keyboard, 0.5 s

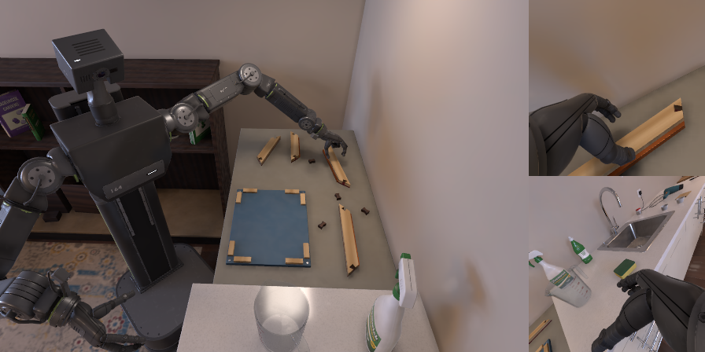R -273 646 290, 76 44 47, 40 25 -88, 81, tips 13 -10 103, 18 89 104, 3 90 105, -11 90 102, -24 88 86. L 298 825 1062, 18 96 -23, -98 17 -9, 51, tips 13 -8 104, 20 -71 106, 5 -71 105, -8 -34 56, -18 -33 50. Base. Camera 881, -1 66 75, 100 1 0

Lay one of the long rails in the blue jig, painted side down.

L> f6 w4 k1 q2 x1
